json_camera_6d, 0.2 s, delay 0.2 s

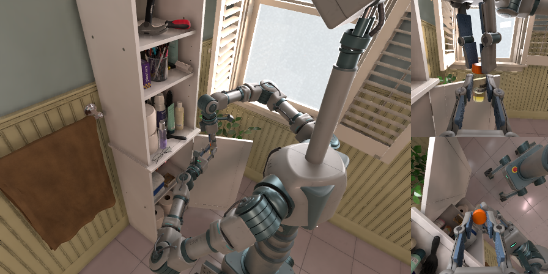R 34 23 1081, 11 72 69, 25 65 -72, 27. L 30 57 1105, 54 -63 56, 84 41 -35, 24. Base. Camera 1638, 9 -76 -64
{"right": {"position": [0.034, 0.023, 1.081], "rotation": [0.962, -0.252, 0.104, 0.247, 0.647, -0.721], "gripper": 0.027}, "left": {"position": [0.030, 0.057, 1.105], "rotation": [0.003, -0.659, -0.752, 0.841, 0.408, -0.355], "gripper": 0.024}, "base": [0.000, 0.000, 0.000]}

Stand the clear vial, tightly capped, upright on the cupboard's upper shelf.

{"right": {"position": [0.034, 0.025, 1.083], "rotation": [0.949, 0.094, -0.301, -0.296, 0.595, -0.747], "gripper": 0.016}, "left": {"position": [0.029, 0.057, 1.105], "rotation": [0.000, -0.658, -0.753, 0.841, 0.407, -0.356], "gripper": 0.015}, "base": [0.000, 0.000, 0.000]}
